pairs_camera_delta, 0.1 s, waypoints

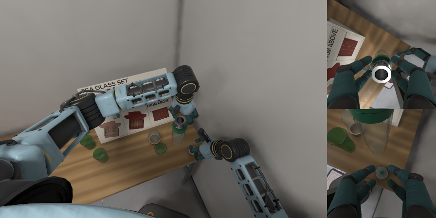R 153 174 675, -34 20 92, 74 -54 39, 25, tips 18 -21 131, 19 21 131, -19 20 131, -19 -21 131. L 83 33 625, 8 54 84, 75 52 -41, 39, tips 19 28 131, 19 -27 131, -19 -29 132, -19 29 131. Base. Head 16 52. Camera 723, -2 -61 -80

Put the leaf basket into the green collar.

R: position x=+1 y=+0 z=+0 rotation rx=+0.3 ry=+0.1 rz=+0.1 grip=+1 thumb thumb_x=+0 thumb_y=+0 thumb_z=+0 index index_x=+0 index_y=+0 index_z=+0 middle middle_x=+0 middle_y=+0 middle_z=+0 ring ring_x=+0 ring_y=+0 ring_z=+0 | L: position x=+0 y=+6 z=+10 rotation rx=+0.7 ry=+0.3 rz=-0.4 grip=+4 thumb thumb_x=+0 thumb_y=+2 thumb_z=+0 index index_x=+0 index_y=-2 index_z=+0 middle middle_x=+0 middle_y=+14 middle_z=-4 ring ring_x=+0 ring_y=-13 ring_z=-3 | base forward=+0 left=+0 turn_left=-0.1 | head pan=+0.6 tilt=+0.2
